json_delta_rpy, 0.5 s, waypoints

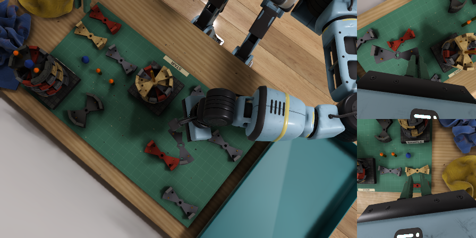R 481 -289 160, 42 9 -90, 20 -98 0, 18. L 572 152 130, 32 -29 -90, -68 -74 0, 7. Base. Camera 689 250 1080, -14 -12 -98, -63 77 -1

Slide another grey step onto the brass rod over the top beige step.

{"right": {"position": {"x": 0.1, "y": -0.1, "z": 0.0}}, "left": {"position": {"x": -84.7, "y": -94.9, "z": 72.7}, "rotation": {"roll": 0.1, "pitch": 0.2, "yaw": -32.0}, "grip": 0.00}, "base": {"forward": -0.2, "left": -0.1, "turn_left": 0.0}}
